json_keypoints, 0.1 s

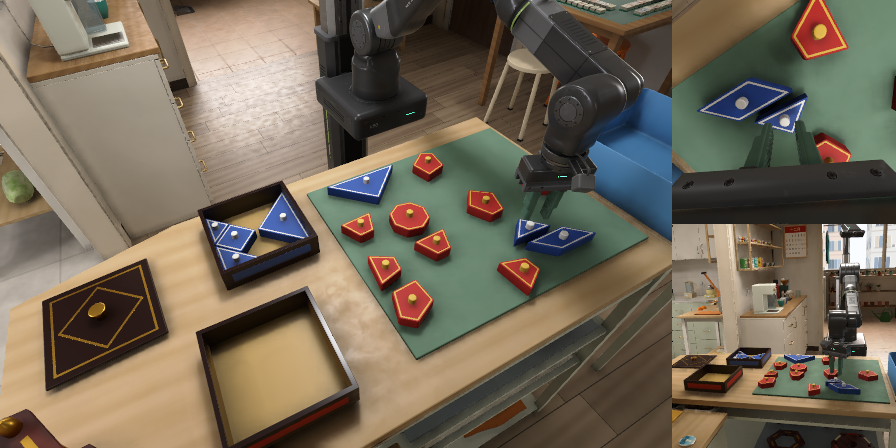R 731 -45 76, 0 0 -100, -44 -90 0, 26. Base. Camera 1046 -599 616, -64 28 -72, 45 89 -6
{"arm": {"points": [730.6, -44.9, 196.3, 740.5, -24.9, 76.2, 720.6, -65.9, 76.4]}, "base": [0.0, 0.0, 0.000]}

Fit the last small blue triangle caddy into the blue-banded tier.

{"arm": {"points": [730.6, -45.1, 190.5, 740.4, -25.1, 70.4, 720.5, -66.2, 70.7]}, "base": [0.0, 0.1, 0.000]}
